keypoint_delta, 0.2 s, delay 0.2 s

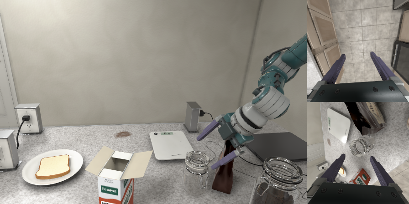R 175 342 512, -38 83 40, 36 53 -77, 80. L 121 250 -106, 0 100 0, 15 0 -99, 80. Camera 516, 2 36 93, 100 -4 0

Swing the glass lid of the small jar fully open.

R490535520501499501500499501
